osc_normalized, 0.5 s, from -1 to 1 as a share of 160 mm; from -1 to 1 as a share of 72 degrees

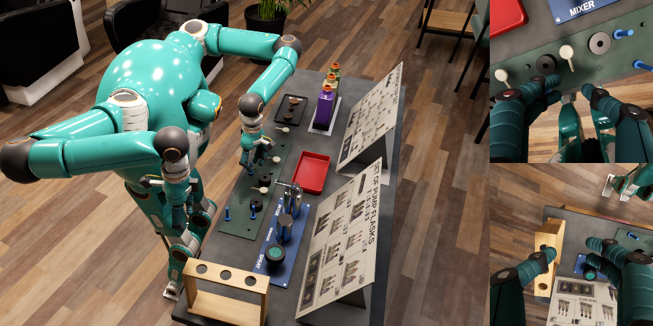R 269 -434 1092, 0 -1 -100, -26 97 0, 36, tips 0 -27 145, 12 26 147, -12 26 147. L 329 -44 939, 5 1 -100, -38 -93 -3, 24, tips 0 21 145, 12 -20 146, -12 -20 146. Base. Camera 605 -985 1866, -23 69 -69, 95 31 0

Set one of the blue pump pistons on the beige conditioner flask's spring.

[0.000, 0.000, 0.000, 0.000, 0.000, 0.000, 0.43, 0.000, 0.000, 0.000, 0.000, 0.000, 0.000, 0.000, 0.000, 0.000, -0.231, -0.681, -0.150, 0.011, 0.004, 0.001, 0.62, 0.000, 0.000, 0.000, 0.000, 0.000, 0.000, 0.000, 0.000, 0.000, 0.000, 0.000, 0.000]
